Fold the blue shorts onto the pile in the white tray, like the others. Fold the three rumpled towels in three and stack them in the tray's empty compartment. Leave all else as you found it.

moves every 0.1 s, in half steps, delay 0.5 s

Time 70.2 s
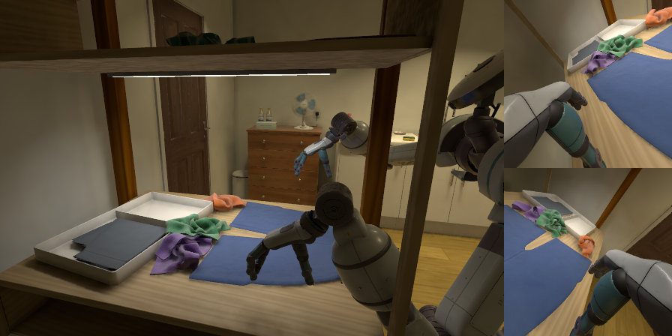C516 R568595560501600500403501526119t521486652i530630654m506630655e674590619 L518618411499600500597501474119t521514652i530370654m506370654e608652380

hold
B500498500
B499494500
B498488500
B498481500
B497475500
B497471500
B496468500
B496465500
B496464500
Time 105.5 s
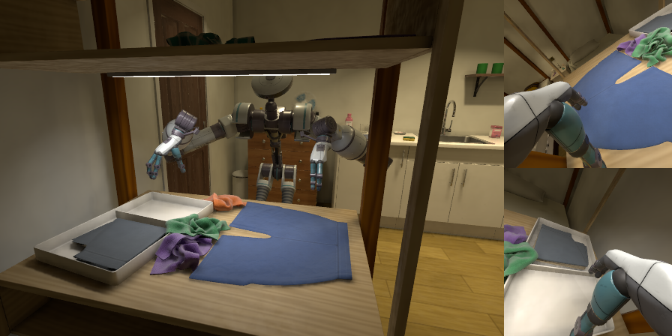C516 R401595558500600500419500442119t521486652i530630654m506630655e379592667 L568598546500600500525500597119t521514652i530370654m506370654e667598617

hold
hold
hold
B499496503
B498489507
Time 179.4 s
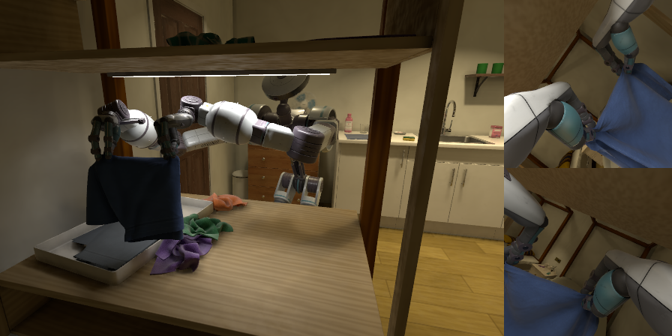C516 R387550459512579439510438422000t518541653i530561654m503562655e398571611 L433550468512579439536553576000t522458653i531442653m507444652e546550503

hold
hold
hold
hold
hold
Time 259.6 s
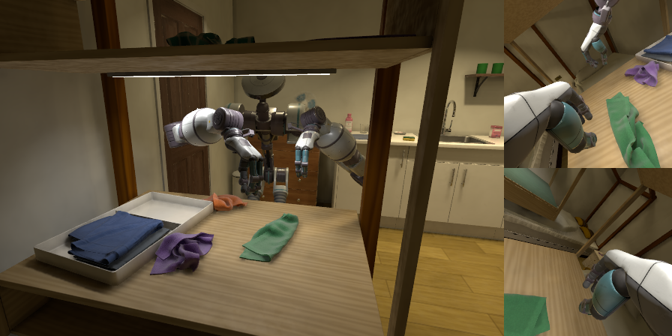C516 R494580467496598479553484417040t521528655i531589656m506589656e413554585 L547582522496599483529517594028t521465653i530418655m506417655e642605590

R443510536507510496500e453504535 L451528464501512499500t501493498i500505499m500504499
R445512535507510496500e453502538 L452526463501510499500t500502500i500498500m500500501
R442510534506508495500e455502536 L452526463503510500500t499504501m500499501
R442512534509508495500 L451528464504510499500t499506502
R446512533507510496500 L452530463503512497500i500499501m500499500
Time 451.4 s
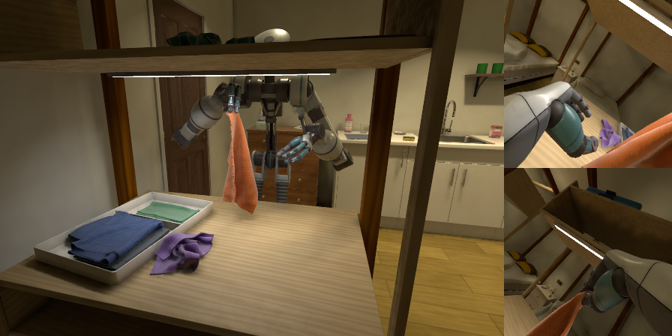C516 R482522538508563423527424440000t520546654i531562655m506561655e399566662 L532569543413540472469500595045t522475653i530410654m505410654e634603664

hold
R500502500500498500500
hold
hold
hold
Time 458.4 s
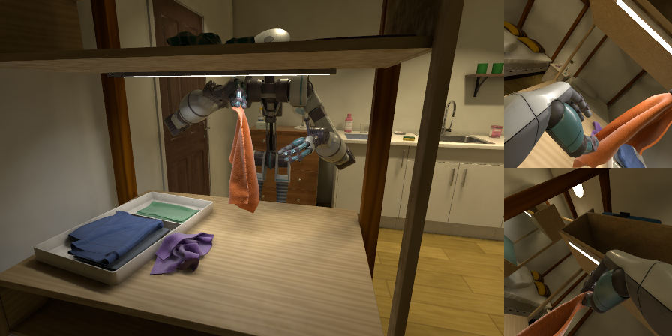C516 R488518526523557422548423458000t520546654i531562655m506561655e392550658 L533567541408531475473501596045t522475653i530410654m505410654e636602665

hold
hold
hold
hold
hold
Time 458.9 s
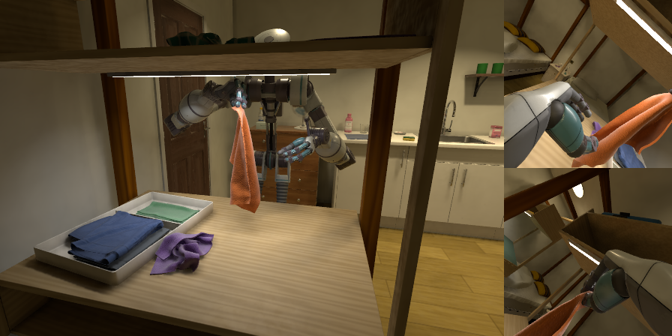C516 R488518526523557422548423458000t520546654i531562655m506561655e392550658 L533567541408531475473501596045t522475653i530410654m505410654e636602665

hold
hold
hold
hold
hold
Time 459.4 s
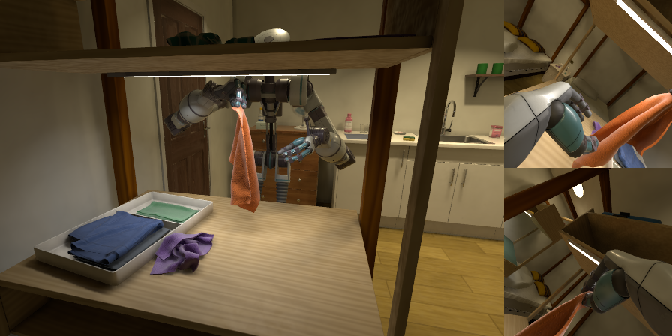C516 R488518526523557422548423458000t520546654i531562655m506561655e392550658 L533567541408531475473501596045t522475653i530410654m505410654e636602665

hold
hold
hold
hold
hold
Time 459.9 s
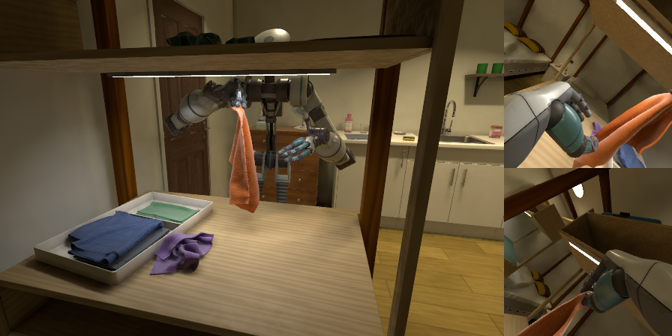C516 R488518526523557422548423458000t520546654i531562655m506561655e392550658 L533567541408531475473501596045t522475653i530410654m505410654e636602665

hold
hold
hold
hold
hold
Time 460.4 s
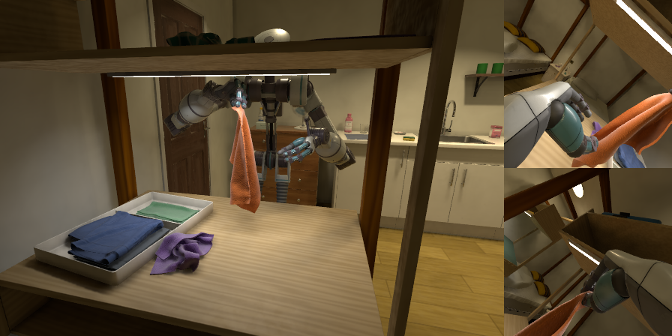C516 R488518526523557422548423458000t520546654i531562655m506561655e392550658 L533567541408531475473501596045t522475653i530410654m505410654e636602665

hold
L496498504500498500500i500499500
L469488520501490501500t500497500i500502500m500502500
L439476540500480503500t500495500i500503500m501501500
L420468549498474504500t500500501i500500501
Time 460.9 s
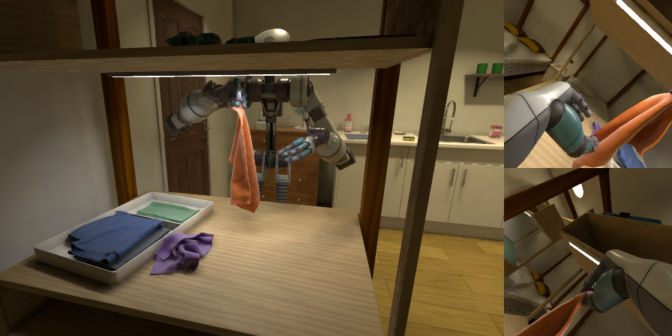C516 R488518526523557422548423458000t520546654i531562655m506561655e392550658 L533567541408531475473501596045t522475653i530410654m505410654e636602665

L417466549498472504500t499500500i500500501
L417472533498476504500t500492499i500506499m500504500e346546525
L419480518498480504500t500499500i500502499m500501500e381524506
L419486507498482504500e421508483
L421488502498484504500e449498468
L427492497500488503500t500502500e471490456
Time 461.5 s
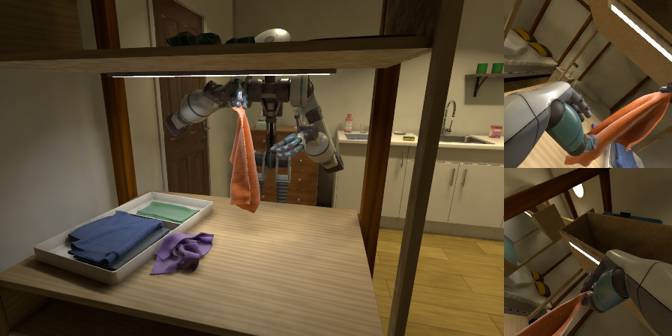C516 R488518526523558422548423458000t520546654i531562655m506561655e392550658 L521562548412529462460500592041t522472653i530411655m506411654e608616672

L434492490499492501500e489482447
L447504481499496501500e507478442
L457512474500498500500e516478444
L463514469e514478447
L462510467e496482457
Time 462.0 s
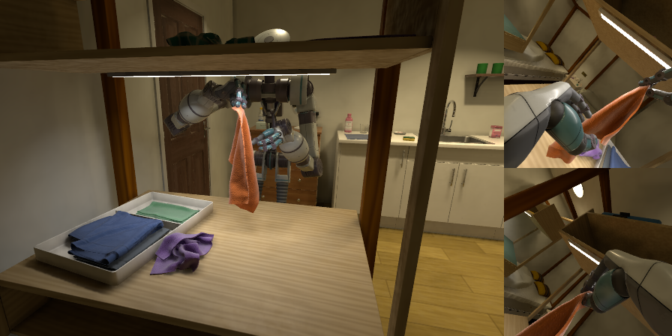C516 R488518526523558422548423458000t520546654i531562655m506561655e392550658 L503557551419525448446499584038t521471653i530413654m506412654e590619670

L462514470e483490472
L463512474e486488473
L477504483e497488476
L493502493
hold
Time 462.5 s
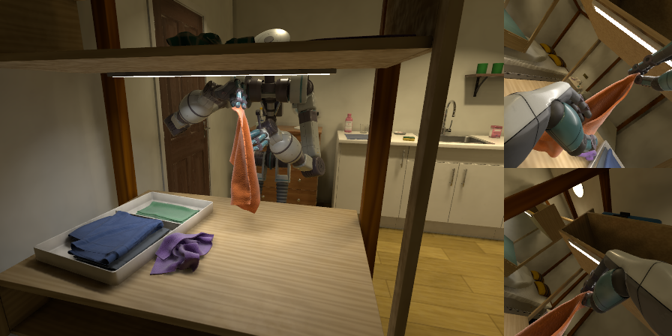C516 R488517526523557421548423458000t520546654i531562655m506561655e392549658 L488558545421524444442500581039t521472653i530412654m506412654e589613654

hold
hold
hold
hold
hold
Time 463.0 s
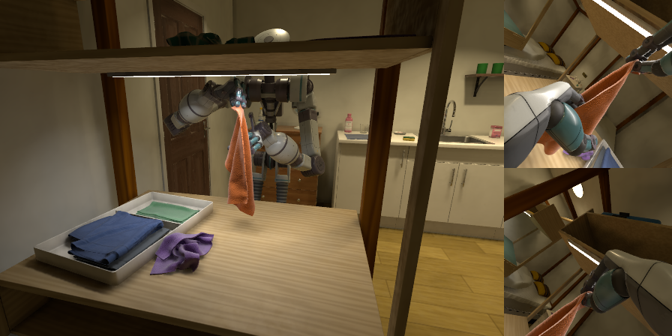C516 R488518526523558422548423458000t520546654i531562655m506561655e392550658 L482561540421525444442499582039t521472653i530412654m506412654e587611650

hold
hold
hold
hold
hold
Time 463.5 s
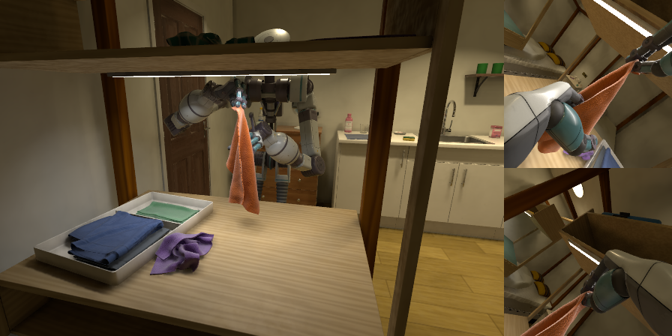C516 R488518526523557422548423458000t520546654i531562655m506561655e392550658 L482561540421525444442499582039t521472653i530412654m506412654e587611650

hold
hold
hold
hold
hold
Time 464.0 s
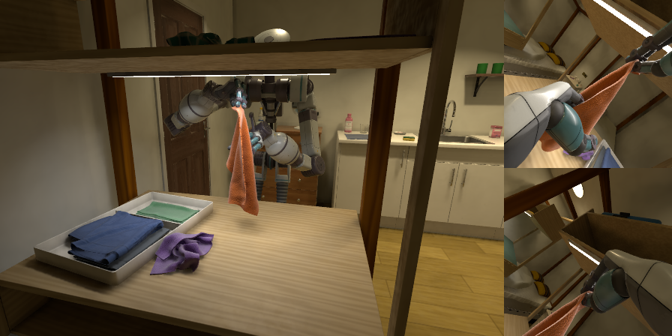C516 R488518526523557422548423458000t520546654i531562655m506561655e392550658 L482560540421525444442499582039t521472653i530412654m506412654e587611650

hold
hold
hold
hold
hold
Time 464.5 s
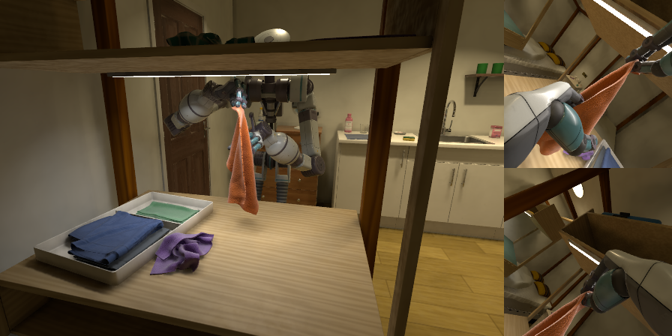C516 R488518526523557422548423458000t520546654i531562655m506561655e392550658 L482560540421525444442499582039t521472653i530412654m506412654e587611650

hold
hold
hold
hold
hold
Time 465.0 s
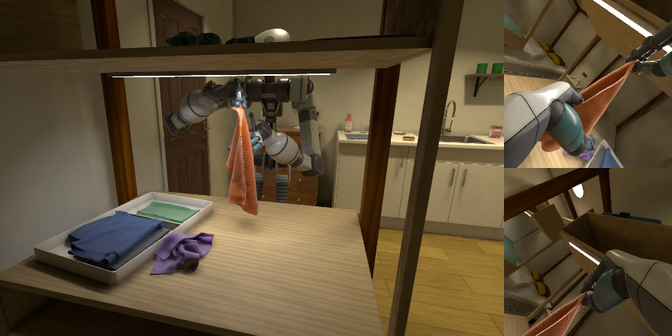C516 R488518526523557422548423458000t520546654i531562655m506561655e392550658 L482560540421525444442499582039t521472653i530412654m506412654e587611650

hold
hold
hold
hold
hold
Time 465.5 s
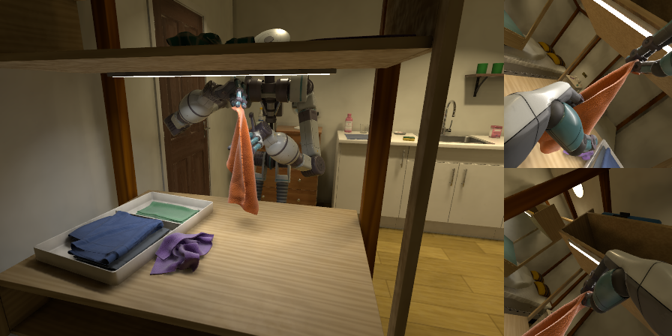C516 R488518526523557422548423458000t520546654i531562655m506561655e392550658 L482560540421525444442499582039t521472653i530412654m506412654e587611650

hold
hold
hold
hold
hold
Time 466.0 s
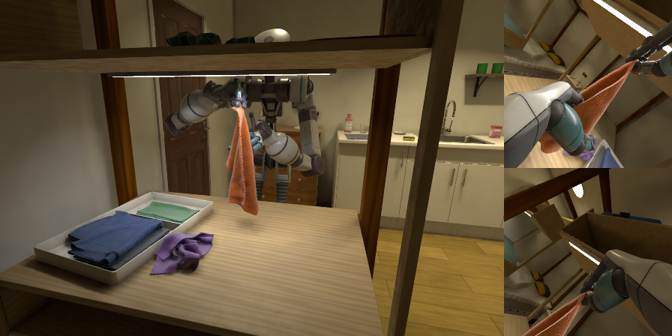C516 R488518526523557422548423458000t520546654i531562655m506561655e392550658 L482560540421525444442499582039t521472653i530412654m506412654e587611650

hold
hold
hold
Lt500499500m500501500
Lt500495500i500503500m500504500
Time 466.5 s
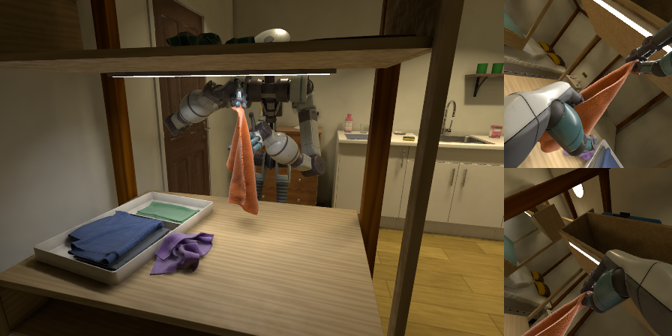C516 R488518526523557422548423458000t520546654i531562655m506561655e392550658 L482560540421525444442499582039t521472653i530412654m506412654e587611650

hold
Lt500496500i500503500m500504500
Lt500496500i500503500m500504500
Li500503500m500504500
Lt500497500i500503500m500504500
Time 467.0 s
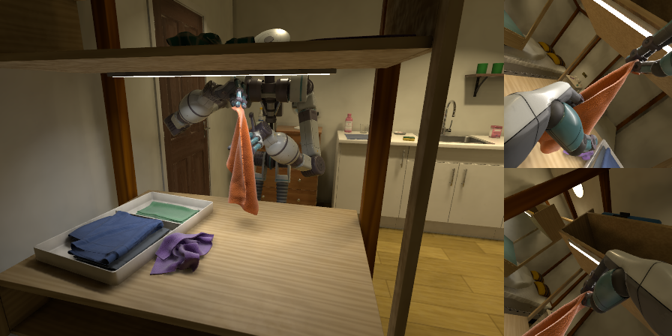C516 R488518526523557422548423458000t520546654i531562655m506561655e392550658 L482560540421525444442499582039t521471653i530412654m506412654e587611650

Lt500497500i500503500m500504500
Lt500496500i500503500m500504500
Li500503500m500504500
Lt500496500i500503500m500504500
Lt500496500i500503500m500504500
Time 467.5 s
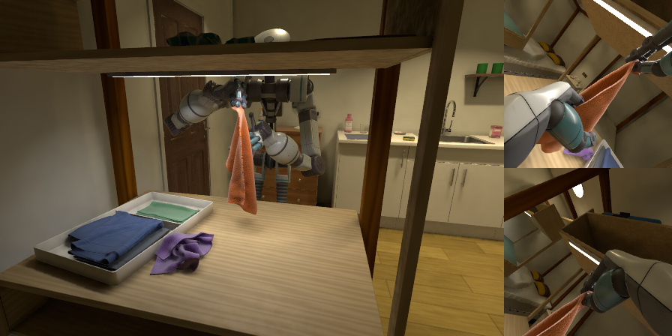C516 R488518526523557422548423458000t520546654i531562655m506561655e392550658 L482560540421525444442499582027t522465653i530417654m506419654e587611650

Li500503500m499504500
Lt500496500i500503500m499504500
Lt499496500i500504500m500505500
Lt499496500m500505500
Lt500496500i500504500m500505500
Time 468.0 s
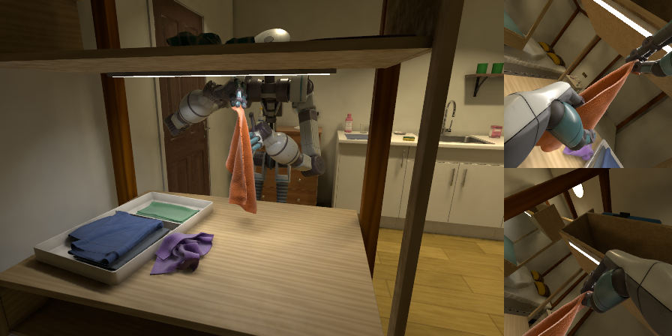C516 R488518526523557422548423458000t520546654i531562655m506561655e392550658 L482560540421525444442499582017t522460653i530422654m506425654e587611650

Lt500496500i500504500m500505500
Lt500496500i500504500m500505500
Lt500495500i500504500m500505500
Lt500494499i500505500
Lt500498499i500506500
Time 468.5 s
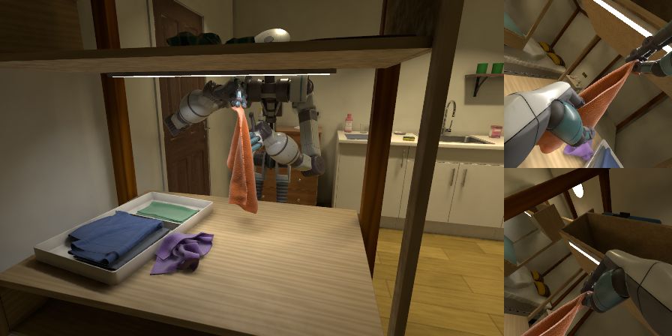C516 R488518526523557422548423458000t520546654i531562655m506561655e392550658 L482560540421525444442499582005t521454653i530427654m506432654e587611650

Li500507500
Li500508499
Lt502484495i500509496m501505497
Lt503471490i499515493m501509495
Lt505460483i499521489m501513493
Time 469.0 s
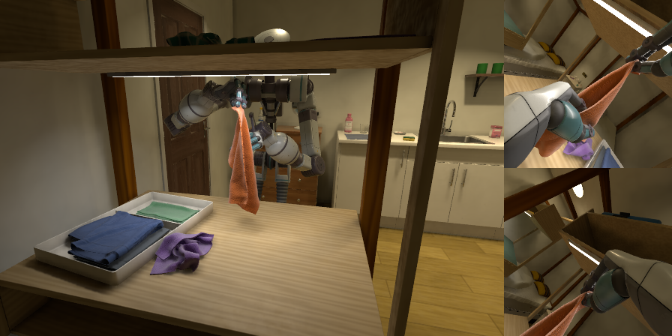C516 R488518526523557422548423458000t520546654i531562655m506561655e392550658 L482560540421525444442499582000t521453654i530431655m505436656e587611650

hold
Li500522489
Lm504511494
hold
Lt506463484
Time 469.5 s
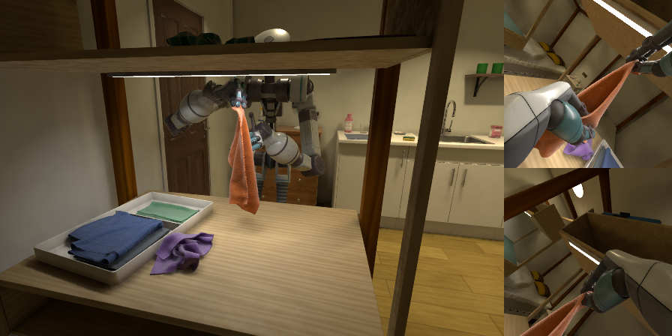C516 R488518526523557422548423458000t520546654i531562655m506561655e392550658 L482560540421525444442499582000t520455654i530436655m505439655e587611650

hold
hold
hold
hold
hold
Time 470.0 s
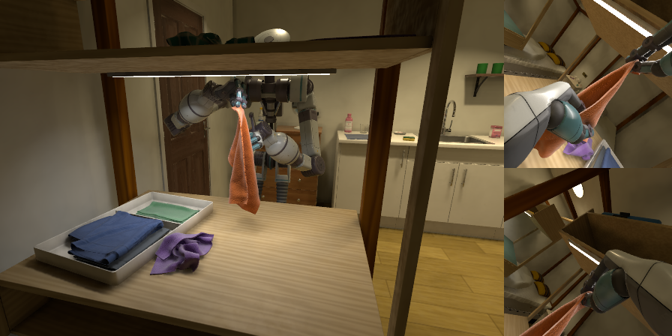C516 R488518526523557422548423458000t520546654i531562655m506561655e392550658 L482560540421525444442499582000t520452654i528434655m507438655e587611649

R490500504 L514488495503508492500
R481500509 L532474490508516482500
R477498510 L543466488511522476500
R480502510 L542468489512522475500e580438424
R477502510 L540470490511522474500
R475500512 L537468490511522474500
R475498512 L537466490512522475500
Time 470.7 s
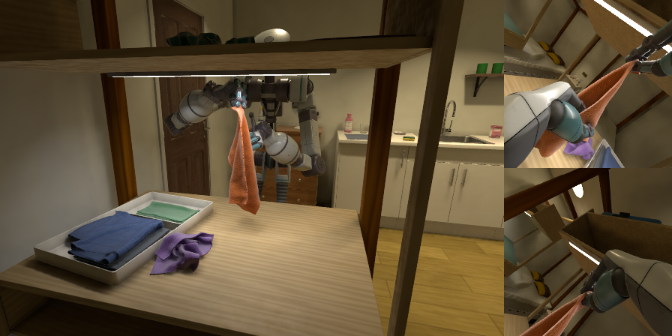C516 R487518527523557422548423458000t520546654i531562655m506561655e392550659 L483560540420527446444500583000t520452654i528434655m507438655e589610648

R475500512 L537466487512522475500
R477500510 L537468487511522476500
R477500510 L536470489508522476500
R483502511 L524474491500520476500e538438462
R488504508 L512478492490520477500
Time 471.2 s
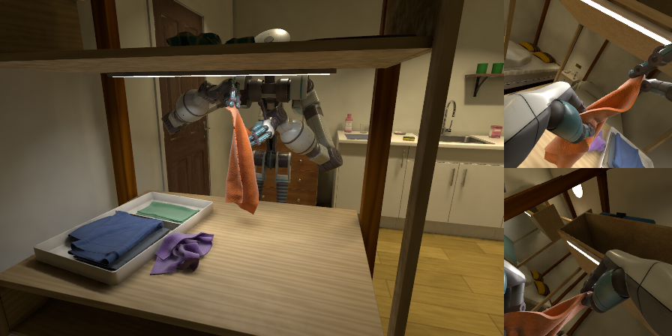C516 R480518530523557421548423458000t520546654i531562655m506561655e386547665 L494552538421551466462502592000t520452654i528434655m507438655e610592627

R490506507500498497500 L505480493485520478500
R491508505502498496500 L502482493484520480500
R491506505 L503482492482520481500
R494506505501498499500 L503482492482520481500
R494506505501498499500 L503482492481518479500
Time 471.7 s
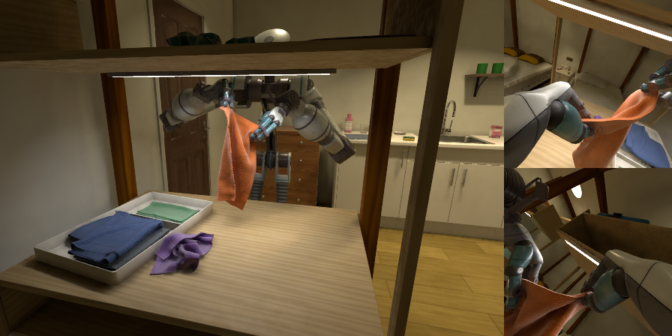C516 R475518533523557422548423458000t520546654i531562655m506561655e382546669 L502546536429568482480505598000t520452654i528434655m507438655e620576616

R491506505500498497500 L502480493481518479500
R491508505502498496500 L500484494482520481500
R491506505 L502482493482520481500
R494504505501498499500 L503482494482520481500
R493506507501498499500 L503482494482520481500
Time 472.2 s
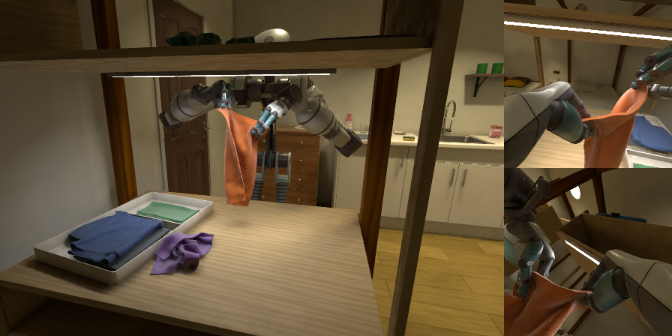C516 R473520534526558422547422458000t520546654i531562655m506561655e380545672 L503541534440578483500522598000t521452654i528434655m507438655e625567612

R493508507500498497500 L503484494482520481500
R493506507500498497500 L502484493481520479500
R491506505502498496500 L500484494481518479500
R491504505 L502482493482518481500
R493508507501498499500 L503484494482520481500
